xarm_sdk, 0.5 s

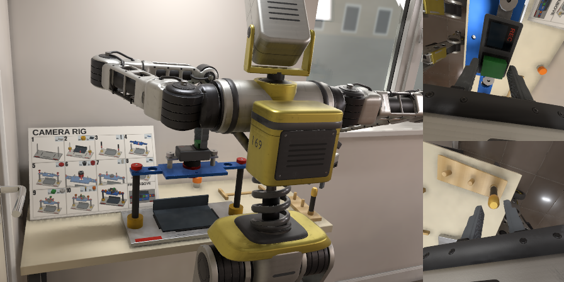R 283 -359 138, 0 0 -100, -87 -50 0, 36. L 336 66 289, 1 0 -100, 100 -1 1, 51. Base. Camera -772 477 668, 88 -36 -30, -35 -93 8
right.set_servo_cartesian([282.8, -359.1, 138.0, -180.0, 0.1, -60.0])
right.set_gripper_position(277)
left.set_servo_cartesian([335.6, 65.6, 289.3, 179.6, -0.1, 89.7])
left.set_gripper_position(394)
base.move(0.0, 0.0, 0.0)

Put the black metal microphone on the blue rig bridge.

right.set_servo_cartesian([282.9, -359.3, 100.9, -180.0, 0.1, -60.1])
left.set_servo_cartesian([348.1, 96.3, 322.8, 179.6, -0.2, 89.7])
left.set_gripper_position(385)
